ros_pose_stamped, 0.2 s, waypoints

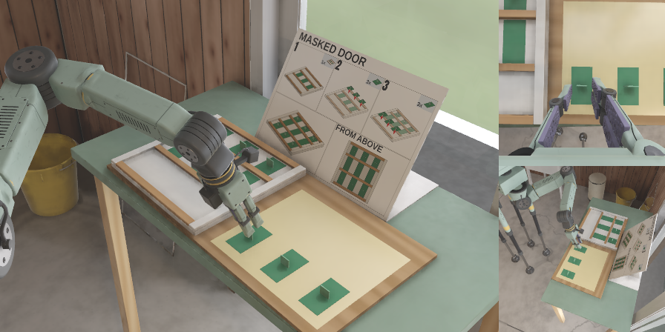R 704 5 68, 37 8 -93, 22 -98 0, 33. Camera 273 -821 854, 39 72 -58, 88 -48 -1
pose: {position: {x: 0.7038, y: 0.0045, z: 0.0683}, orientation: {x: -0.975, y: -0.108, z: -0.192, w: 0.021}}
gripper: {position: 0.0334}

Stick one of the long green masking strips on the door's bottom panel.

pose: {position: {x: 0.7044, y: 0.0046, z: 0.0661}, orientation: {x: -0.975, y: -0.108, z: -0.191, w: 0.020}}
